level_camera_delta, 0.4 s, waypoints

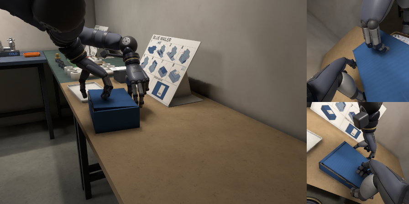R -206 267 801, -11 99 -3, 93 12 35, 46, tips 15 16 124, 21 77 125, 4 78 125, -13 78 122, -28 79 109. L -72 310 868, 0 100 0, -38 0 92, 89, tips 15 5 124, 24 -98 126, 7 -99 125, -10 -40 66, -21 -39 60. Base. Camera 1170, 0 34 94, 100 -1 0

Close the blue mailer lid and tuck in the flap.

R497503498499500501501t500500500i500501501m501500501r500501499l500500500 L501501501500500500501t500500500i500500500m500500500r499500500l500500500 B500500500
